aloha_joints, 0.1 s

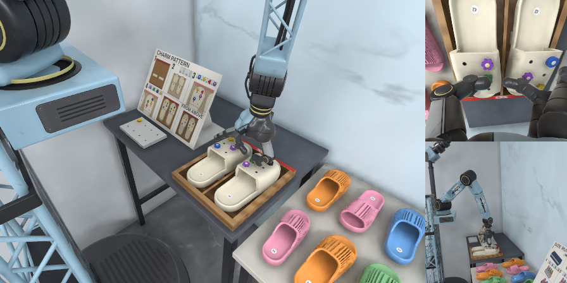R joints 53 55 28 124 111 -20 124, 503 -206 868, 0 9 -100, 1 100 9, 22, tips 0 -22 154, 30 124 157, 0 23 160, -30 121 160. Torso joints 670. Camera -1 -584 1399, 53 59 -61, 75 -67 1
[0.921, 0.961, 0.491, 2.169, 1.939, -0.342, 2.163, 0.15, 0.000, -0.022, 0.154, 0.030, 0.124, 0.157, 0.000, 0.023, 0.160, -0.030, 0.121, 0.160, 0.670]

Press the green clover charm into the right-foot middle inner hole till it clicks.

[0.946, 0.951, 0.530, 2.183, 1.973, -0.362, 2.127, 0.21, 0.000, -0.032, 0.164, 0.030, 0.124, 0.157, 0.000, 0.024, 0.160, -0.030, 0.125, 0.156, 0.669]
